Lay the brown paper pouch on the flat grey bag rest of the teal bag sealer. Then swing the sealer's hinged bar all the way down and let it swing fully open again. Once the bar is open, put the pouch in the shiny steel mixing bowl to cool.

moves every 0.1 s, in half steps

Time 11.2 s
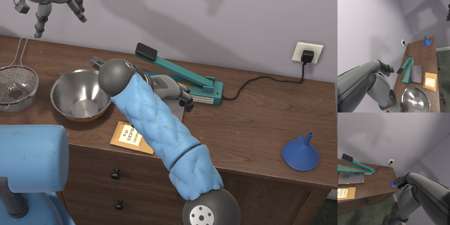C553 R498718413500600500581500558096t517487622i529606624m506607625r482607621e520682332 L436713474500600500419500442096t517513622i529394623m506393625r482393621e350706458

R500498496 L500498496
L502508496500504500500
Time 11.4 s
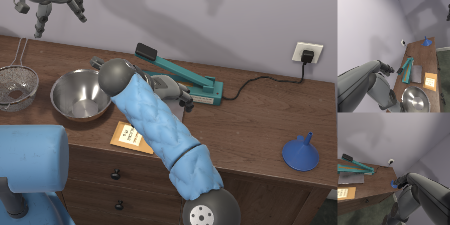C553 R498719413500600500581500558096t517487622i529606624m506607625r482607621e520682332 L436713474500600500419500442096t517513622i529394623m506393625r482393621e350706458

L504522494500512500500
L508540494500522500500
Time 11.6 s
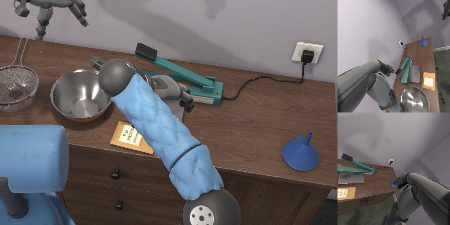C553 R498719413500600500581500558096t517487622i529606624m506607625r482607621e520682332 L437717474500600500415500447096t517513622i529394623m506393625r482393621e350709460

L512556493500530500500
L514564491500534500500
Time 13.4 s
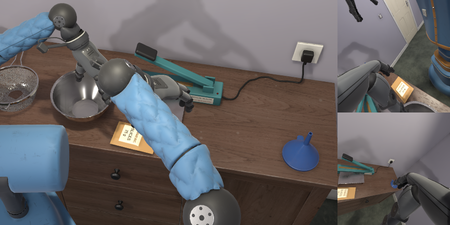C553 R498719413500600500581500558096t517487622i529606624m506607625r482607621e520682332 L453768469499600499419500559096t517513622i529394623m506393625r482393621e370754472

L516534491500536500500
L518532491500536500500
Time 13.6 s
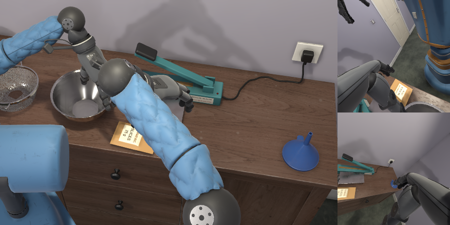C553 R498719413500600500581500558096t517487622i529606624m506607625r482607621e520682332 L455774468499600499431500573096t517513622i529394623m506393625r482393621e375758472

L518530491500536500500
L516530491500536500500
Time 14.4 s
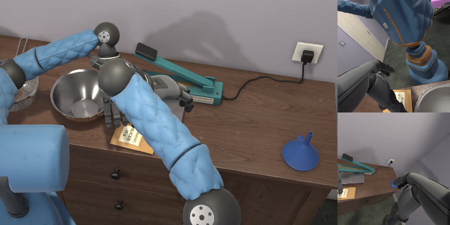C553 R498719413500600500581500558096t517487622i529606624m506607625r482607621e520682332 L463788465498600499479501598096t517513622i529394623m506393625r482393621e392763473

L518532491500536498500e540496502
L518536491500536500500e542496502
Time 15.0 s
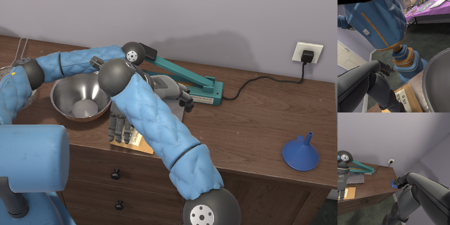C553 R498719413500600500581500558096t517487622i529606624m506607625r482607621e520682332 L471804463498600499520502598096t517513622i529394623m506393625r482393621e406761474

L516538493502518500500e532492497
L510524494500510500500e522496499
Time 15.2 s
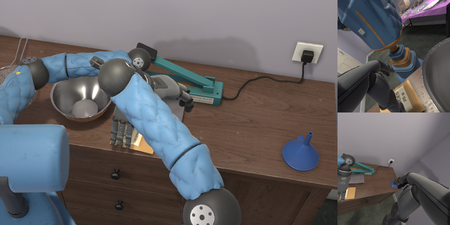C553 R498719413500600500581500558096t517487622i529606624m506607625r482607621e520682332 L472807462497600499525501597096t517513622i529394623m506393625r482393621e409760473

L504510496e512498499
hold
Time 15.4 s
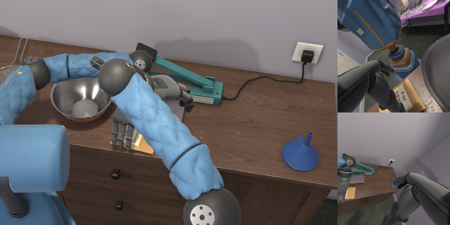C553 R498718413500600500581500558096t517487622i529606624m506607625r482607621e520682332 L473808463498600499526502597096t517513622i529394623m506393625r482393621e410760473

hold
hold
hold
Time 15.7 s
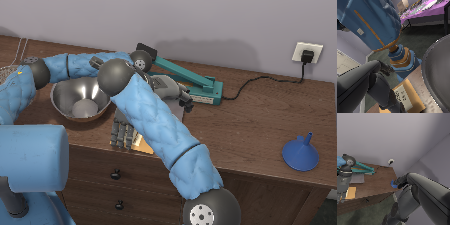C553 R498719413500600500581500558096t517487622i529606624m506607625r482607621e520682332 L473808462498600499526501597096t517513622i529394623m506393625r482393621e410760473

hold
L498494496
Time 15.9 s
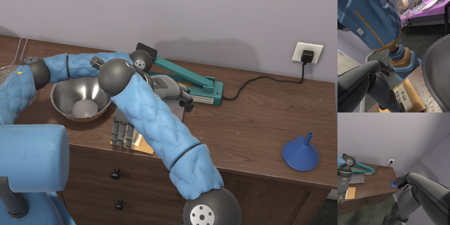C553 R498719413500600500581500558096t517487622i529606624m506607625r482607621e520682332 L473808462498600499526501597096t517513622i529394623m506393625r482393621e410760473

L498492494
hold
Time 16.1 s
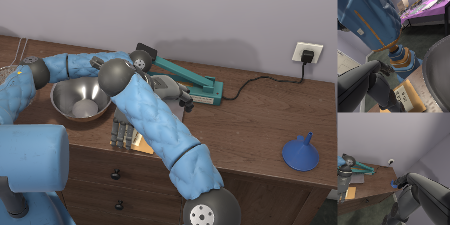C553 R498719413500600500581500558096t517487622i529606624m506607625r482607621e520682332 L473808462498600499526501597096t517513622i529394623m506393625r482393621e410760473

L500496498
hold
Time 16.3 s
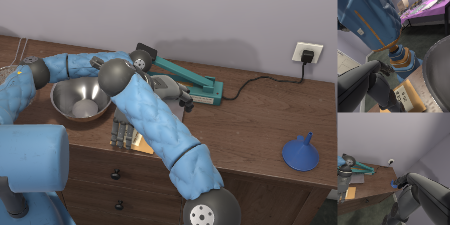C553 R498719413500600500581500558096t517487622i529606624m506607625r482607621e520682332 L473808462498600499526501597096t517513622i529394623m506393625r482393621e410760473

L500502498
L500520498
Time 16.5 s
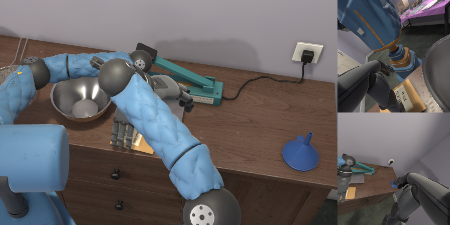C553 R498719413500600500581500558096t517487622i529606624m506607625r482607621e520682332 L473808462498600499526501597096t517513622i529394623m506393625r482393621e410760473

L502540500498500502500
L504548508
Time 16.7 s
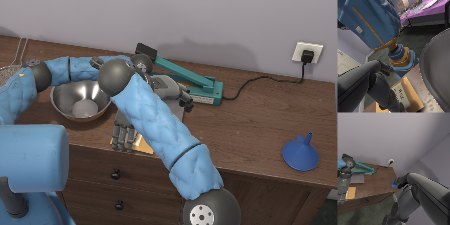C553 R498719413500600500581500558096t517487622i529606624m506607625r482607621e520682332 L473814463497600498526503597096t517513622i529394623m506393625r482393621e411762472

L503548512498500500500
L502536508
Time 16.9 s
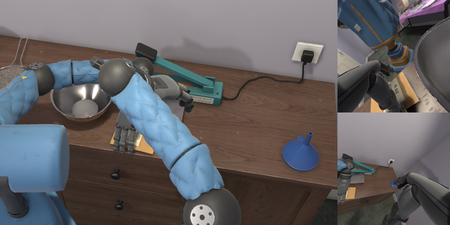C553 R498719413500600500581500558096t517487622i529606624m506607625r482607621e520682332 L474820464497600497526504597096t517513622i529394623m506393625r482393621e413764471

L500524502
hold
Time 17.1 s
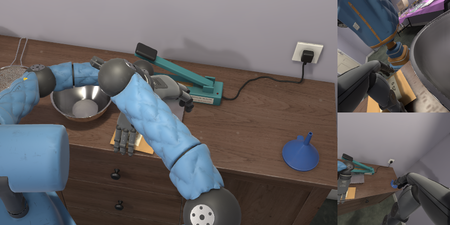C553 R498719413500600500581500558096t517487622i529606624m506607625r482607621e520682332 L474822465497600497526504597096t517513622i529394623m506393625r482393621e413765471

L500500498
hold
Lt500498501i500502501m500503500r500503500
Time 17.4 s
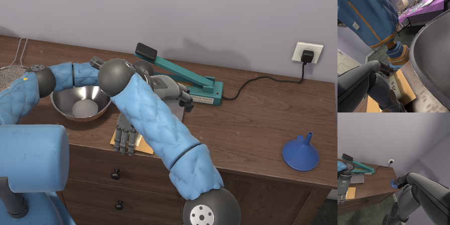C553 R498718413500600500581500558096t517487622i529606624m506607625r482607621e520682332 L474822465497600497526503597096t517513622i529394623m506393625r482393621e413765471

Lt500492502i499508501m500508500r501508500
Lt500489502i499511501m500512500r501512500
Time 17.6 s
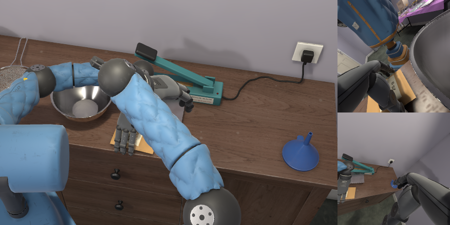C553 R498719413500600500581500558096t517487622i529606624m506607625r482607621e520682332 L474822465497600498526503597096t517511622i529398625m506397625r482397621e413765471

Li499506500m500505500r500505500
Lt500495501i500502500m500499500r500505500
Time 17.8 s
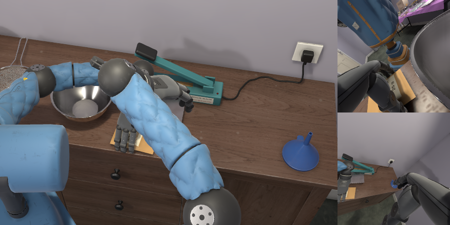C553 R498719413500600500581500558096t517487622i529606624m506607625r482607621e520682332 L474822465497600498526503597089t517507623i528403625m506401624r483403621e413765471

Lt500494501m500499500r500501500
Lt500491502i500504501m500501500
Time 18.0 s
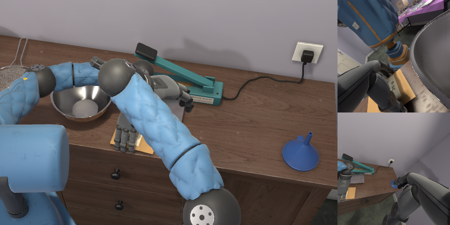C553 R498719413500600500581500558096t517487622i529606624m506607625r482607621e520682332 L474822465497600498526503597089t517507623i528403625m506400624r483403621e413765471

Lt500487502i500506501m500503500r500502500
hold
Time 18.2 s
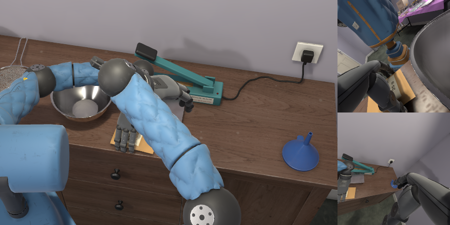C553 R498719413500600500581500558096t517487622i529606624m506607625r482607621e520682332 L474822465497600498526503597086t517506623i528404625m506402624r483403621e413765471

Lt500487502i500506501m500503500
Lr500503500
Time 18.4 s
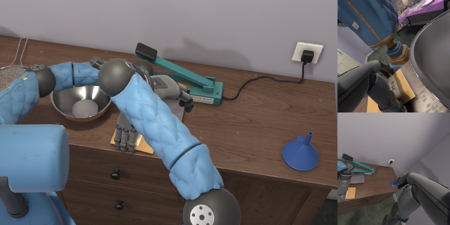C553 R498719413500600500581500558096t517487622i529606624m506607625r482607621e520682332 L474822465497600498526502597084t517505624i528405625m506403624r483404621e413765471

hold
hold
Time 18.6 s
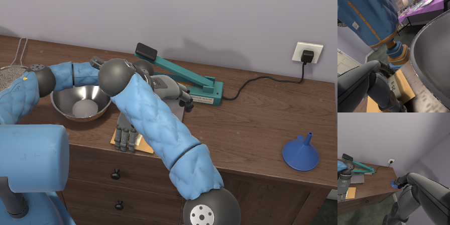C553 R498719413500600500581500558096t517487622i529606624m506607625r482607621e520682332 L474822465497600498526502597083t516504624i528406625m506404624r483405621e413765471

L498486496t501488501i500505500m500501500r500503501
L498470496498496500500
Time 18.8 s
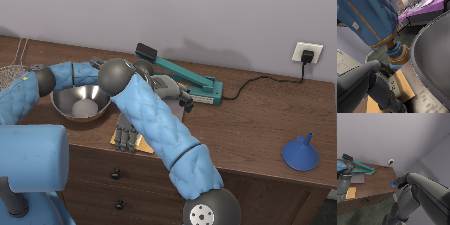C553 R498719413500600500581500558096t517487622i529606624m506607625r482607621e520682332 L474821465497600498526503597080t517502624i528406625m506405624r483405621e413765471

L502444498500488500500i500506501
L504424498500480500500t500492501m500502500
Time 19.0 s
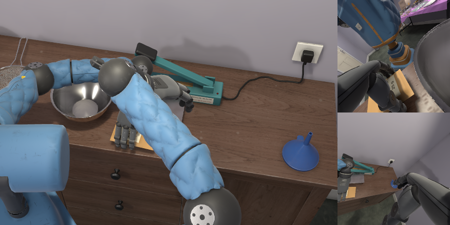C553 R498719413500600500581500558096t517487622i529606624m506607625r482607621e520682332 L474815465497600498522503598078t517500624i528406625m506405624r483405621e412763472

L508428500500472500500t500491501i500508501m500503501r500502500
L512446503498466500500m500503500
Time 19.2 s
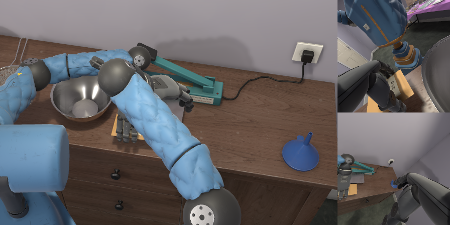C553 R498718413500600500581500558096t517487622i529606624m506607625r482607621e520682332 L475809465498600498515503599077t517500624i528406625m506405624r483405621e410760473

L514464503498466500500e490484508
L514478503500464502500i500506500r500502500
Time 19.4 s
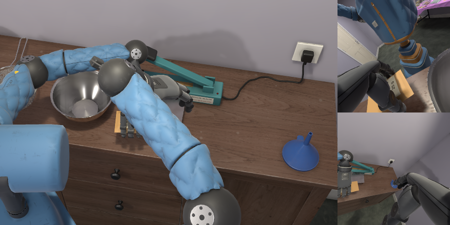C553 R498719413500600500581500558096t517487622i529606624m506607625r482607621e520682332 L476804466498600497498503600075t517499624i528408625m506407625r483406621e408759474

L516488503502464500500
L514492503502464500500
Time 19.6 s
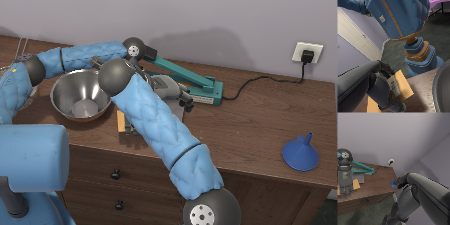C553 R498719413500600500581500558096t517487622i529606624m506607625r482607621e520682332 L478802467498600497484503599075t517499624i528408625m506407624r483406621e406758474

L514496503500464500500t501492500i500506500m500501500r500503500
L516498503500464500500
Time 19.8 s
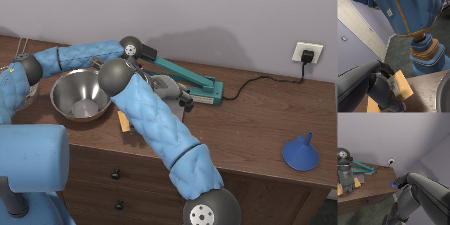C553 R498719413500600500581500558096t517487622i529606624m506607625r482607621e520682332 L480802467498600497470503595074t517498624i528409625m506407624r483407621e404758475

L516498505500464500500t501494500i500505500
L516496505500464498500t500497500i500502500m500499500r499501500
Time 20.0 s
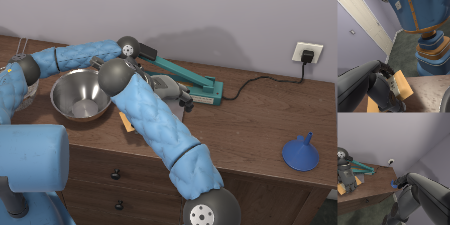C553 R498719413500600500581500558096t517487622i529606624m506607625r482607621e520682332 L482802468498600496457503590073t517498624i528409625m506408624r483408621e402759475

L516496503502464498500t500498500i500501500r499501500
L516496503502464500500t500499500i501500500r499500500
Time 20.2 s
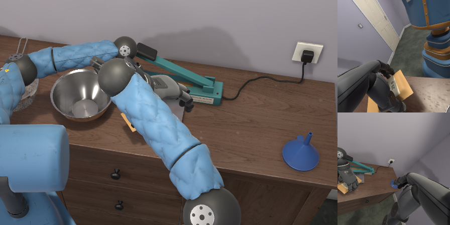C553 R498719413500600500581500558096t517487622i529606624m506607625r482607621e520682332 L484802469499600497445502583074t517498624i528409625m506407624r483408621e400759475

L518496503500466500500t500499500i501500500m500499500
L518496505500466500500t499500500
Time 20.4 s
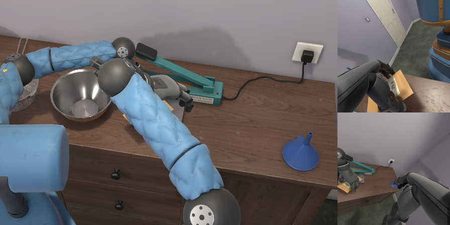C553 R498719413500600500581500558096t517487622i529606624m506607625r482607621e520682332 L486802469499600497434502575075t517499624i528408624m506407624r483407621e399759475

L518498507502464500500
L520500509502464500500m500499500e492496502
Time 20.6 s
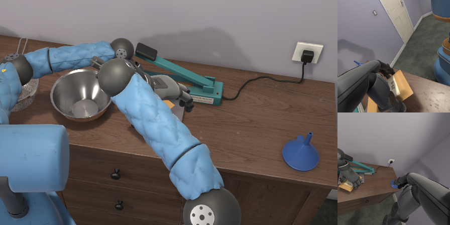C553 R498719413500600500581500558096t517487622i529606624m506607625r482607621e520682332 L488802470500600497424502565076t516500624i528408624m506406624r483407621e398759475

L519500513500464500500t501500500e496494502
L519500519500464500500
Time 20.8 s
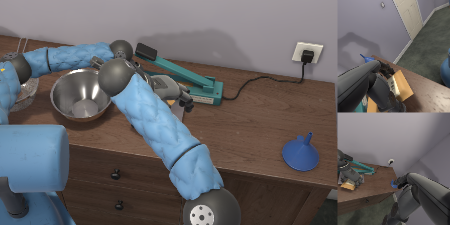C553 R498719413500600500581500558096t517487622i529606624m506607625r482607621e520682332 L490803472500600497416502554077t516500623i528408624m506406624r483407621e397758475

L519504525502464498500
L519506529502464498500t500499500
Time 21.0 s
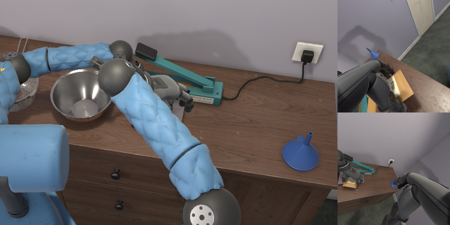C553 R498718413500600500581500558096t517487622i529606624m506607625r482607621e520682332 L493803475500600497409502542078t517501623i528408624m506406624r483407621e396758475

L517506533502466500500i500500501
L517508533502470500500
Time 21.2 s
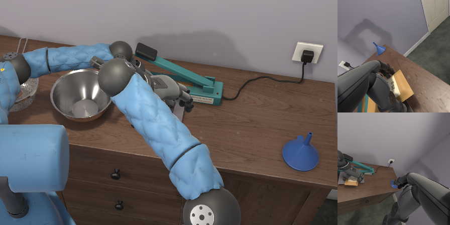C553 R498719413500600500581500558096t517487622i529606624m506607625r482607621e520682332 L495804479501600497404501529078t517501623i528407625m506406624r483407621e397758475

L513506527502476500500
L507502516500484500500
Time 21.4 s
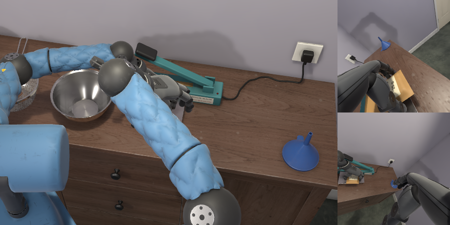C553 R498719413500600500581500558096t517487622i529606624m506607625r482607621e520682332 L496806482501600498402501519078t517501623i528407625m506406624r483407621e397758475

L504498506t499496501i500503500m500501500
L500498500502498498500t499495501i500504500
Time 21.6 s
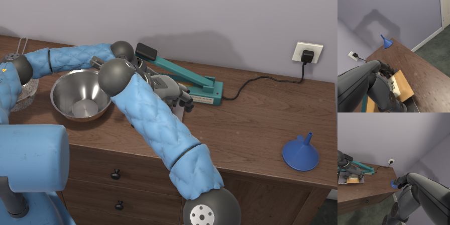C553 R498719413500600500581500558096t517487622i529606624m506607625r482607621e520682332 L497806484501600497401501516078t517501623i528407625m506406624r483407621e398759475

hold
Lt500493501i500504500m500501500r500502500
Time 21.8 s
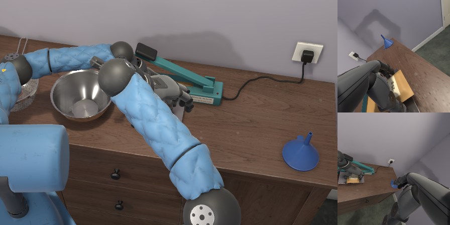C553 R498719413500600500581500558096t517487622i529606624m506607625r482607621e520682332 L497806484501600498401502516077t516501624i528408625m506406624r483407621e397759475

L500498500t501493501i500504500
L503500512i500504500
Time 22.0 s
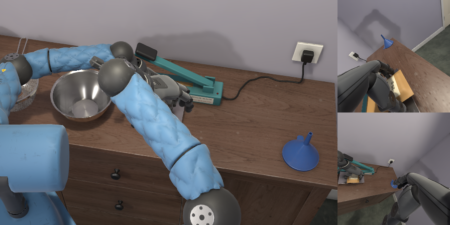C553 R498719413500600500581500558096t517487622i529606624m506607625r482607621e520682332 L497806484501600498401502516076t516500624i528408625m506407624r483407621e397759475

L505504526500500502500t501495500i500503500
L505510532t500496500i500502500
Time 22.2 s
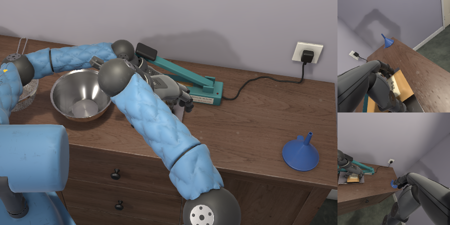C553 R498719413500600500581500558096t517487622i529606624m506607625r482607621e520682332 L497807487501600498401501516076t517500624i528408625m506407624r483407621e399759475

L505514532t500498500i500501500r499501500
L503514520m500499500
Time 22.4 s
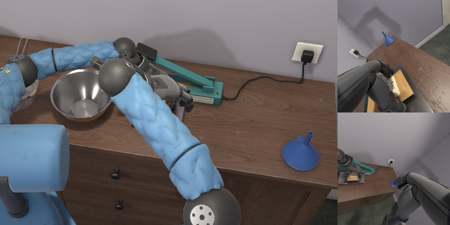C553 R498719413500600500581500558096t517487622i529606624m506607625r482607621e520682332 L498809490500600498401501516076t517499624i528408625m506407624r483407621e401760474

L502514508t500499500i500501500
L500510500t500499500m500499500
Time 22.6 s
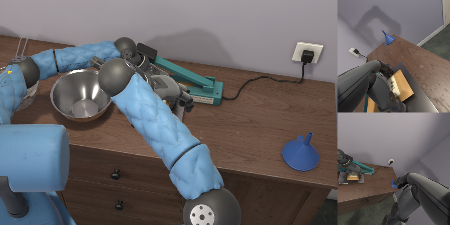C553 R498719413500600500581500558096t517487622i529606624m506607625r482607621e520682332 L498811492501600498401501516076t517500624i528408624m506406624r483407621e402760474

Lt500501500i500499500r500499500
L498498498m500499500r500498500
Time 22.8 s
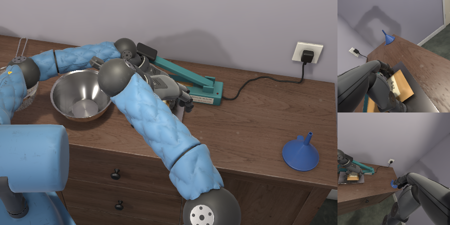C553 R498719413500600500581500558096t517487622i529606624m506607625r482607621e520682332 L498811492501600498401501516077t517501623i528407624m506406624r483407621e402761474

Lt500502500i500498500m500498500r500498500
Lt500502500i500497500m500497500r500497500
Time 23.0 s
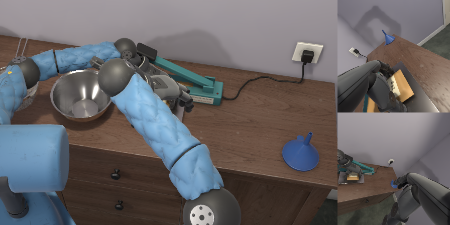C553 R498719413500600500581500558096t517487622i529606624m506607625r482607621e520682332 L498811492501600498401501516080t517502623i528406624m506406624r483405621e402761474

Lt500505500i501494500m500493500r500495500
Lt500509499i501490500m500487500r499490500
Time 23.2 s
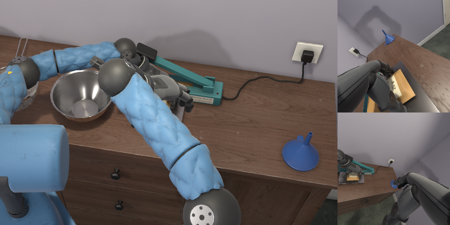C553 R498719413500600500581500558096t517487622i529606624m506607625r482607621e520682332 L498811492501600498401501516088t517506623i528401624m506401624r483402621e402761474

Lt500509499i501491499m500486500r499493500
Lm500488499r499494500
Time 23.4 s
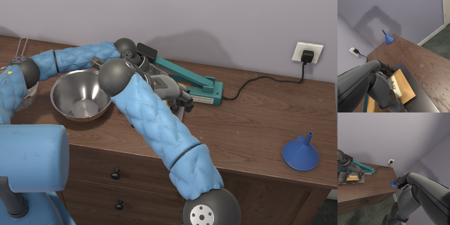C553 R498719413500600500581500558096t517487622i529606624m506607625r482607621e520682332 L498811492501600498401501516096t516512622i529395624m506391624r482396621e402761474

Lm500493499r500497500
Lm500499500
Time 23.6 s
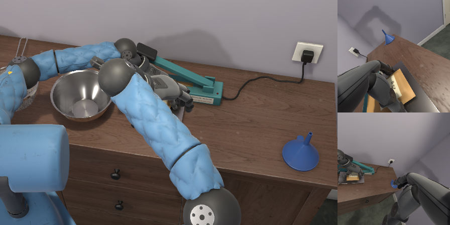C553 R498719413500600500581500558096t517487622i529606624m506607625r482607621e520682332 L498812492501600498401501516096t517513622i529394623m506387624r482393621e402761474

Lm500504501
Lm500505501
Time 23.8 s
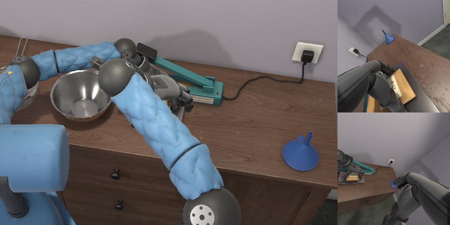C553 R498719413500600500581500558096t517487622i529606624m506607625r482607621e520682332 L498812492501600498401501516096t517513621i529394623m506390624r482393621e402761474

Lm500504500
Lm500503500
hold
L500494496
